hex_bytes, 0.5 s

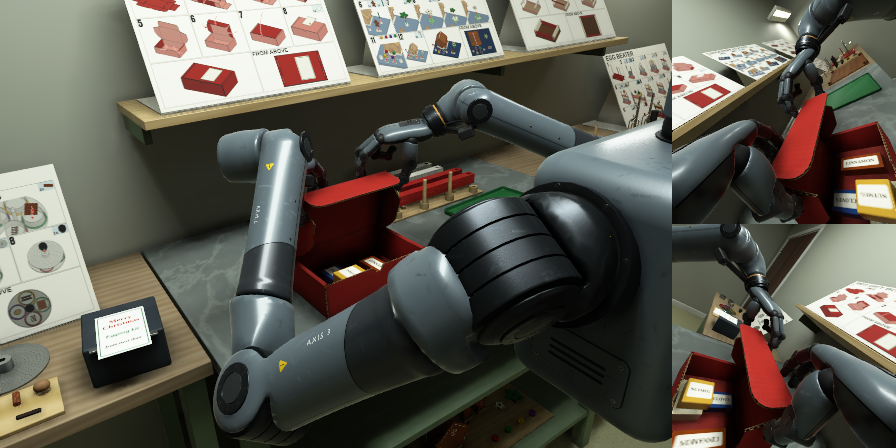R 69 354 964, -38 93 1, -93 -38 3, 60, tips 16 8 124, 27 88 123, 6 81 124, -13 41 62. L -69 368 879, 12 93 34, -34 36 -87, 59, tips 16 -10 123, 28 -92 124, 6 -81 124, -13 -40 64. Base. Camera 555, -2 42 91, 100 5 0

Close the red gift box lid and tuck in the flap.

94C6C88D36A189F6656BB7FF7ED7FE8008008008008008008007F882394493C8CD9658B699590F800800800800800800800800800800800800806800806
